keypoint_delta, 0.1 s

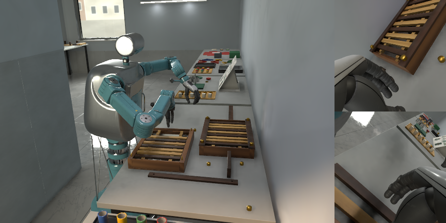R -9 619 1588, 0 100 0, 21 0 98, 50, tips 15 14 124, 24 79 125, 7 79 126. L 139 548 1765, 0 100 0, -85 0 53, 25, tips 15 -26 124, 23 -67 125, 6 -67 125. Base. Camera 686, -1 33 95, 100 4 0

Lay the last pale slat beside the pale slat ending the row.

R511520516501499506500499497t500500500i500500500m500500500 L500500500497501502504501498t500500500i500500500m500500500 B500500500
